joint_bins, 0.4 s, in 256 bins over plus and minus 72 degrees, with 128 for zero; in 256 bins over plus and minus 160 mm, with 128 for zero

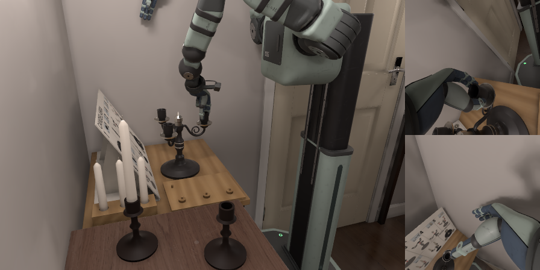R joints 170 -1 14 95 38 -50 67, 517 -207 539, 32 34 -89, 20 -94 -28, 81, tips 13 -10 103, 18 89 104, 3 90 105, -11 90 102. L joints 122 1 35 110 -8 -21 -93, 343 -51 202, 0 1 -100, 44 90 0, 30, tips 14 -18 105, 20 -60 105, 6 -60 105, -8 -35 48. Torso joints 805. Base. Camera 515 884 515, -16 -91 -38, -98 18 -1

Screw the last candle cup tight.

128 128 128 128 128 128 128 255 128 128 128 128 128 128 128 128 128 128 128 128 134 126 136 156 151 198 204 115 128 130 128 128 125 128 128 125 128 128 128 130 128 128 128 128
